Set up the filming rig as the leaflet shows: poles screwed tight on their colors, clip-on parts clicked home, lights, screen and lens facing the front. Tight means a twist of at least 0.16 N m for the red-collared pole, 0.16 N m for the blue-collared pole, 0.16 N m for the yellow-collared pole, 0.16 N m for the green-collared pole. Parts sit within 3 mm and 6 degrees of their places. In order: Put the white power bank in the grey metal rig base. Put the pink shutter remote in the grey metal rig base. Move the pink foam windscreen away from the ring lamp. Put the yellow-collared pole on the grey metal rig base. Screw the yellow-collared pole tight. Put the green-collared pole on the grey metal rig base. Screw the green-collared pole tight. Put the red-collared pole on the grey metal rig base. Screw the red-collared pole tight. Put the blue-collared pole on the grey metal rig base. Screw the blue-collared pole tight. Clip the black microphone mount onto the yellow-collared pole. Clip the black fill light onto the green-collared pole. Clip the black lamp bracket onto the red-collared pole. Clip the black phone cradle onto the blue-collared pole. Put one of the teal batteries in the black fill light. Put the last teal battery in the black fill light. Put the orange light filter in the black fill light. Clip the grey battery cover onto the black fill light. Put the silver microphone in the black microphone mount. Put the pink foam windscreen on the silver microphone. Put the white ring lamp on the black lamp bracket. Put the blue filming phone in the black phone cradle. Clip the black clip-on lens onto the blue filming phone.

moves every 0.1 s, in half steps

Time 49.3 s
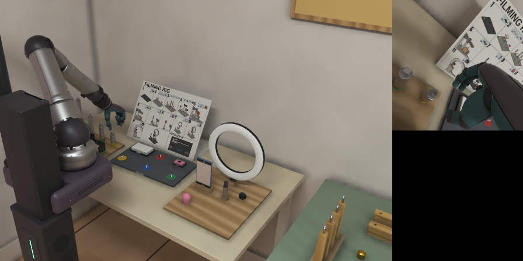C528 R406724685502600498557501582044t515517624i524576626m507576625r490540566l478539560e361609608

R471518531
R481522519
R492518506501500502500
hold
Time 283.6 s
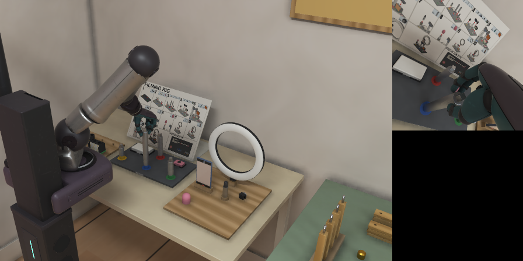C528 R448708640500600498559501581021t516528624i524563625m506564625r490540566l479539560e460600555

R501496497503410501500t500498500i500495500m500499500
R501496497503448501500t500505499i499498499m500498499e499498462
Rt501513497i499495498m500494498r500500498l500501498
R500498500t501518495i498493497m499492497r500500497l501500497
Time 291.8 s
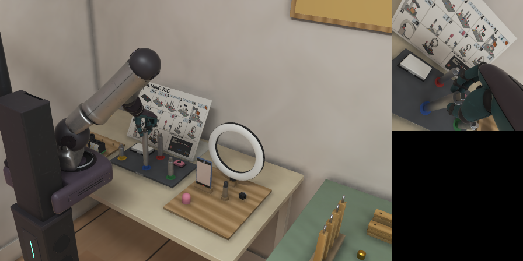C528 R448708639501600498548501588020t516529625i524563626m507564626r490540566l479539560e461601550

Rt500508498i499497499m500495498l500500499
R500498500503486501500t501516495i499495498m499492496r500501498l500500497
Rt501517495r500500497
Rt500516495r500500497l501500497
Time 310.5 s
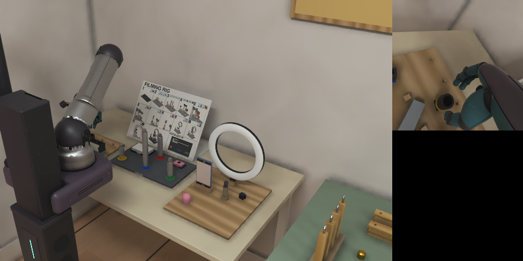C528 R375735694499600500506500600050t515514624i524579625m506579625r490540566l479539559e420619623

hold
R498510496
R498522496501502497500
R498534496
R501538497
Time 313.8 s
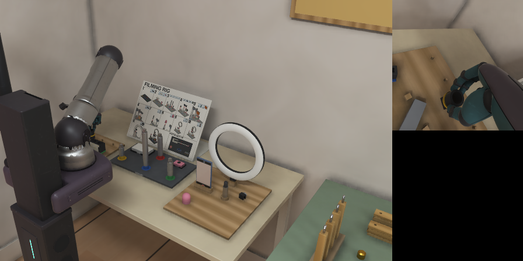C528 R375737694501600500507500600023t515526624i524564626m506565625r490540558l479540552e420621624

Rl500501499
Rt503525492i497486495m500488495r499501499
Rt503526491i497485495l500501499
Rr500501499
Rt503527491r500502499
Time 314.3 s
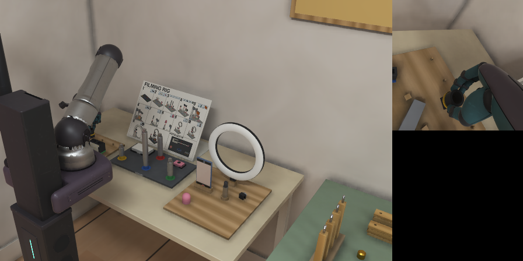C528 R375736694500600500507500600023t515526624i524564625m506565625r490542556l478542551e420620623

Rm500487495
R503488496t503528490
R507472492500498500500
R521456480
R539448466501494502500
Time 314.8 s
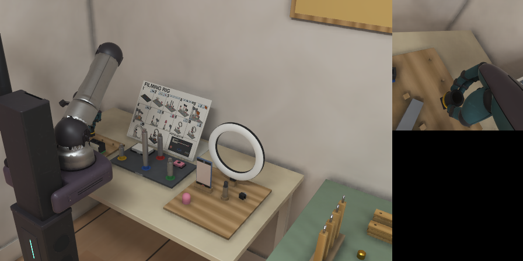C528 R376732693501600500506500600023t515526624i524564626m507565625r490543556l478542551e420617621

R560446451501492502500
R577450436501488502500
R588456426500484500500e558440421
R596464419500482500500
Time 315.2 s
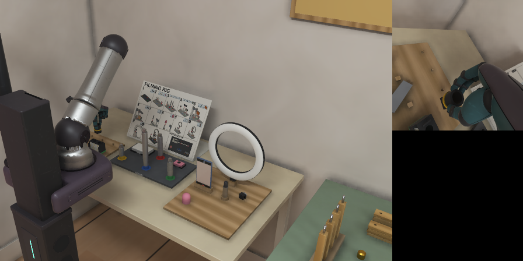C528 R388724683500600501500499600023t515526624i524564626m507565625r490543556l478542551e428606610

R597468418499480503500
R597472418499482503500
R590478422499482503500
R582484428498486501500
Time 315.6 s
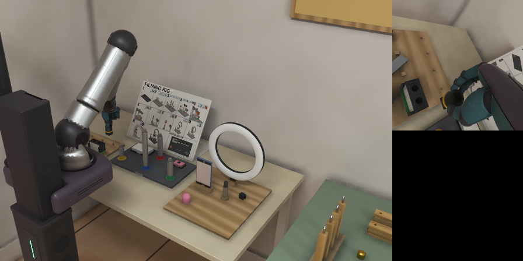C528 R404718670499600501489499599023t515526624i524564626m507565625r490543556l478542551e439598594

R572492438498488501500
R560500447500490500500
R548510457
R535520471500496500500
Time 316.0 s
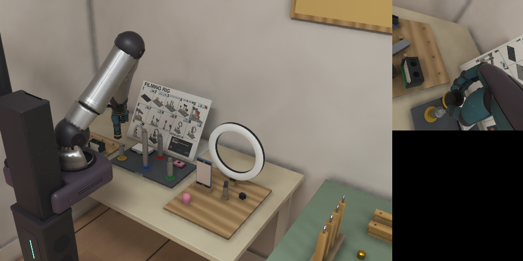C528 R414718661499600501483499598023t515526624i524564626m507565625r490543556l478542551e447598584

R519520484
hold
hold
hold
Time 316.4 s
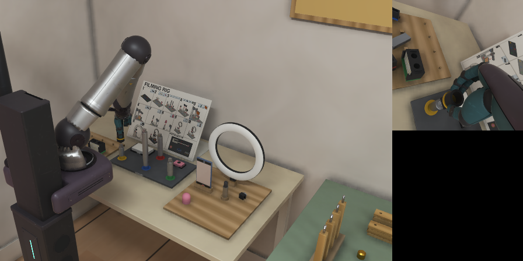C528 R417721659499600500481499598023t515526624i524564626m507565625r490543556l478542551e451600583

hold
R499504498
R499510498502502499500
R499514498e531528500
R498514496502502499500e531528500
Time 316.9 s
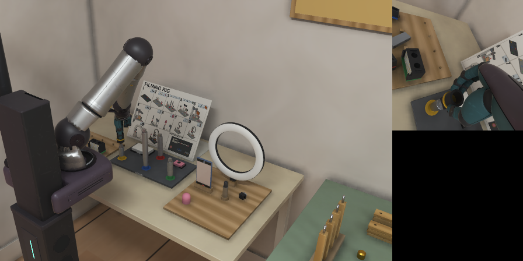C528 R417722659499600501482499598023t515526624i524564626m507565625r490543556l478542551e453602583

R500512496502502499500e523522502
R501510497e515516503
R501508497e510512502
R501506497e508510503
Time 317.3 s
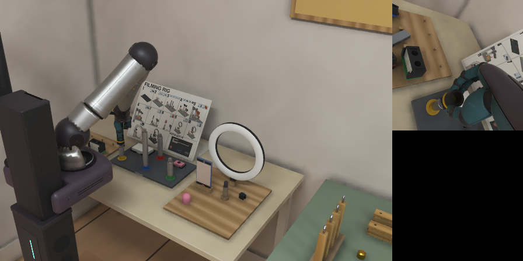C528 R417725659499600502483498599023t515526624i524564626m507565625r490543556l478542551e456606583

R499506498e508510503
R499508498
hold
hold
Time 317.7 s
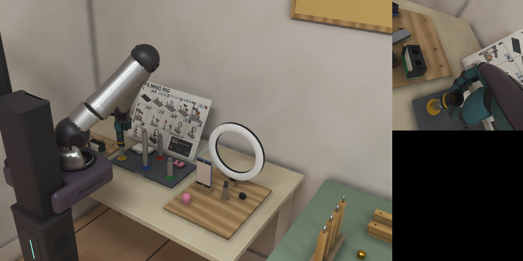C528 R417726659499600502483498599023t515526624i524564626m507565625r490543556l478542551e458608584

hold
hold
R499506498
R499514498t504528490m499486493
R501518497
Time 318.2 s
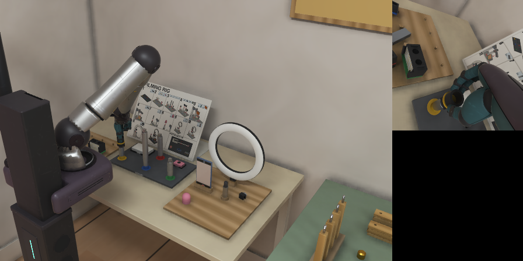C528 R417727659499600502483498599023t515526624i524564626m506565625r490543556l478542551e459609584

R501518497
R501518497
R499522498m500487495
R499528498
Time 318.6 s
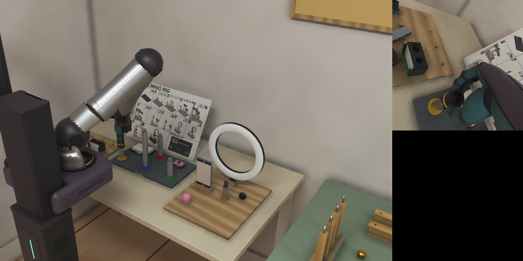C528 R417729659499600502483498599023t515526624i524564625m506564624r490543556l478542551e461612585

R498530496
R500530496
hold
hold
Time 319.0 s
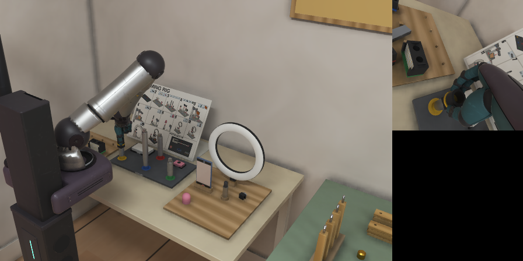C528 R417730659500600503483497598023t515525624i524563625m506563623r490543556l478542551e462613585

hold
R500518496
R500512496
R500506496
R500502496
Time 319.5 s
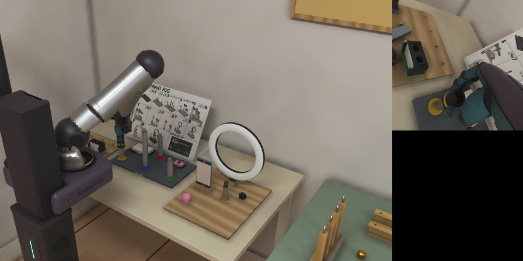C528 R417730659500600502483497598023t515525624i524563625m506564624r490543556l478542551e461613585

R500498496
R500494496
R500494496
R498494496
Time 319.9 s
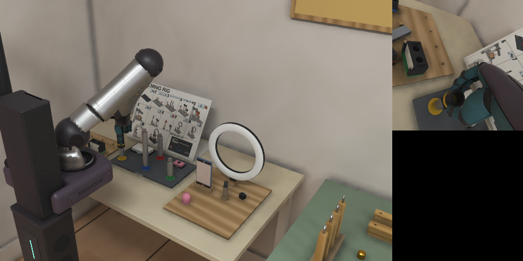C528 R417729659499600502483498599023t516526624i524564625m507564624r490543556l478542551e461612585

hold
hold
R498500496
R498504496t502522493i498488496m499490496
R500506496t500508498i499496499m500497499
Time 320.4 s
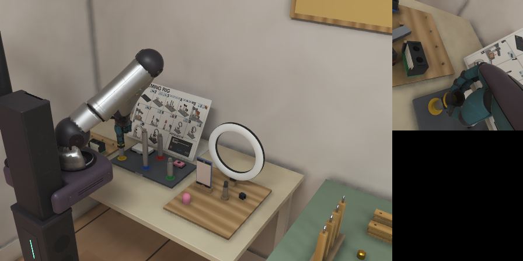C528 R417730659499600502483498599023t515526624i524564625m506564624r490543556l478542551e461612585

Rt500499500i500501500m500501500
Rt500497500i500503500m501503500
Rt500495500i500505500m500505500
Rt500490500i500513500m500512501r500498504l500498504
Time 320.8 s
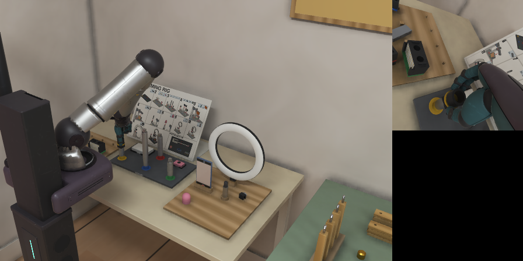C528 R417730658499600502483498599032t515521624i524568626m506569624r490543556l478542551e461612585

R499500498t500493500m500513501r500499503l500499503
Rt500497500i500506499m500506500r500498506l501498506
Rt500501500i499500500r500500504l500500503
Rm500498500r500500504l500500503
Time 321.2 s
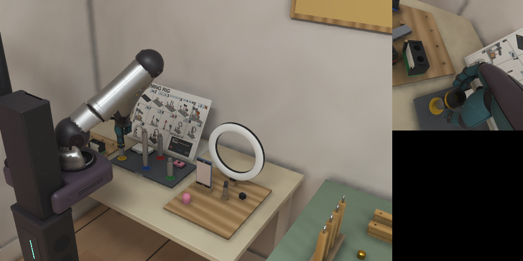C528 R417730659499600502483498599045t515517624i524577625m506577625r490541562l478540557e461612585

Rr500500502l500500502
R501492497r500500502
R501486497r500500502
R499478498l501500501
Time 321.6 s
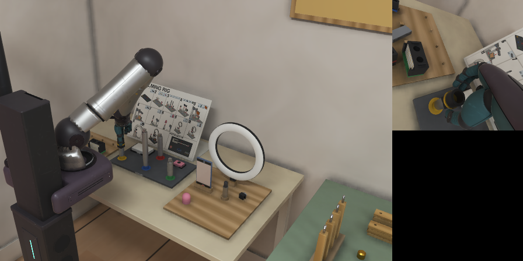C528 R417729658499600502483498599044t515517624i523576626m506577625r490541565l478540558e460611585

R499474498r500499501
R499472498r500499501
R501472497
R501476497
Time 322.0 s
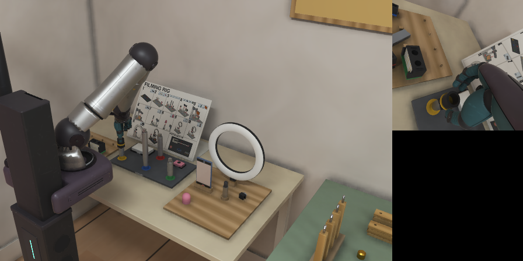C528 R417724658499600502483498599044t515517624i523576626m506577625r490540566l479540559e456606583

R499482498l500499501
R499490498
hold
hold
hold
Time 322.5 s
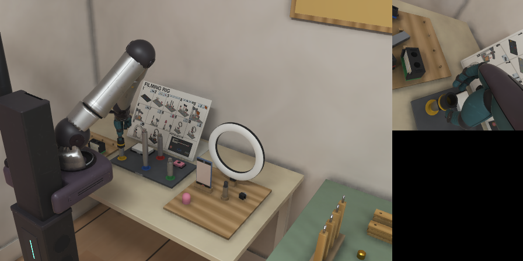C528 R417723658499600502483498599044t515517624i523576626m506577625r490540566l479539560e454603583

R488498504500506500500t500497500i500503500m500503500e501504506
R477498507500512500500
R461498511500520500500
R455498512500526500500
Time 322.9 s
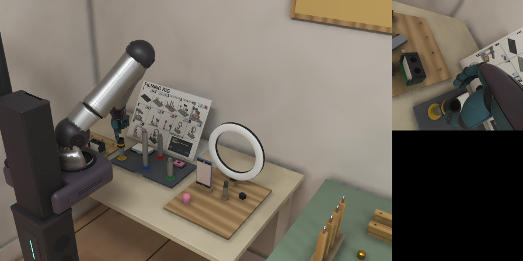C528 R413723660499600501491498600050t515515624i523579626m507579625r490540566l479539560e454604585

R446498514500536500500
R443498516498542501500
R439498518497548499500
R440498519497550499500e451514570
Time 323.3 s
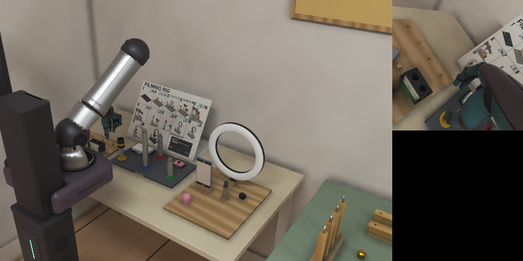C528 R403723663499600501516500599050t515515624i523579626m506580625r490540566l479539560e448606594

R442500519499550498500
R444502518500548500500
R446504514500542500500
R450508512500536500500
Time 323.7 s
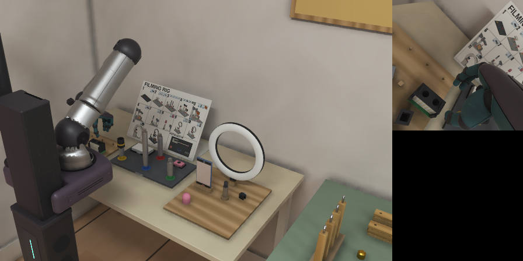C528 R394723667499600500543500590050t515514624i523579626m506580625r490540566l479539560e440609606

R458514510500528500500
R464520509500522500500
R474522507500514500500
R484522504500510500500
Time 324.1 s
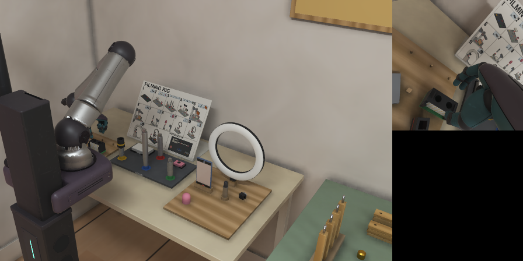C528 R388727669499600500554500584050t515514624i523579626m506580625r490540566l479539560e433614614

R493516499
hold
R499502498500500500500
hold
hold
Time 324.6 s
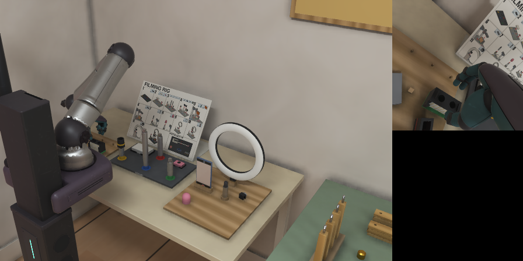C528 R387729669499600500555500583050t515514624i523579626m506580625r490540566l479539560e432616616

R501512497
R503528496499500498500
R503542496
R501548497
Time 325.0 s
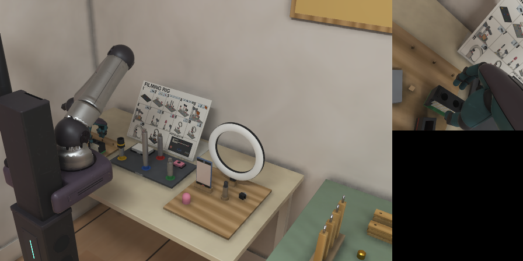C528 R387734669500600499555501583050t515514624i523579626m506580625r490540566l479539560e432619618

R501542497502500499500e500538522
R501534497
R501520497
hold
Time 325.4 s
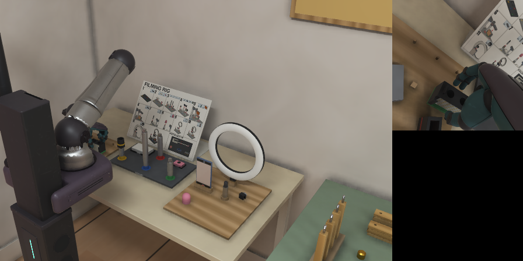C528 R387739669500600500555500583050t515514624i523579626m506580625r490540566l479539560e431624621

hold
Rt500506500i500495500m500495500
hold
Ri500494500m500495500
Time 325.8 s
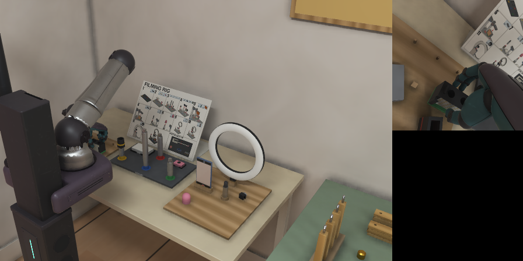C528 R387739669500600500555500583041t515519624i523575626m506575625r490540566l479539560e431624621

Rt500504500i500494500m500495500
Rt500503500i500494500m500495500
Rt500503500i500494500m500495500
Rt500503500i500494500m500495500
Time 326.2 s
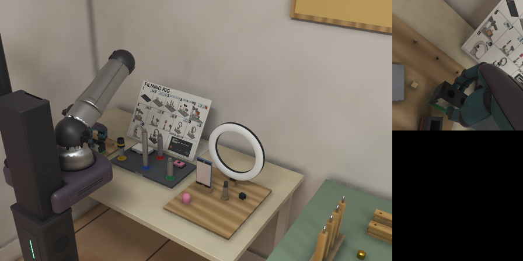C528 R387739669500600500555500583031t515522624i523568626m506569625r490540566l479539560e431624621

Rt500504500i500494500m500495500
Rt500499500i500499499m500495500
Rt500505499i500496499m500498499
Rt501517496i499491497m499494497r500500498l500501498
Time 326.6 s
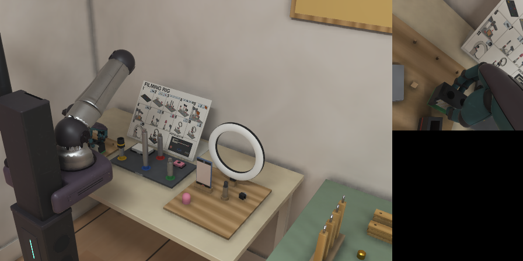C528 R387739669500600500555500583030t515522624i524566625m507566626r490540566l479539560e431624621

Rt502527492i498486496m499490495r500500497l501500497
Rt503529491i498485495m499488495r500500497l501500497
R501494497i498484495m500488495r500500497l501501497
R501488497r500500497l501500497
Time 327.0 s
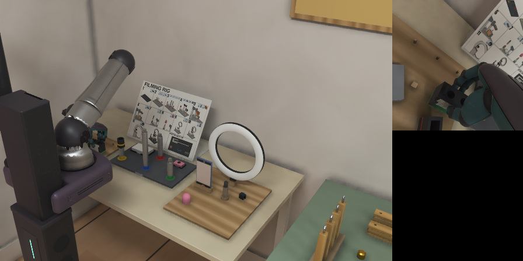C528 R387739669500600500555500583026t515524624i524565625m506566625r490540562l479540556e431624621

R501480497r500500497l500500498
R501472497r500500497l500500498
R501468497
R501466497r500501497l500501498
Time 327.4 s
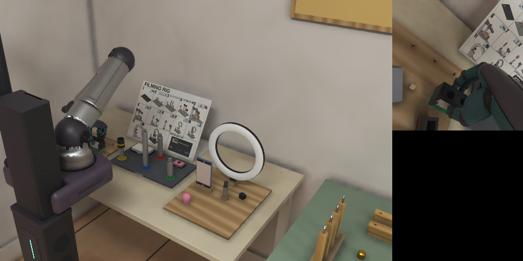C528 R387735669500600500555500583026t515524624i524565625m507566625r490540559l479540553e432621620

R499468498
R499474498
R501482497r499501499l500501499
hold
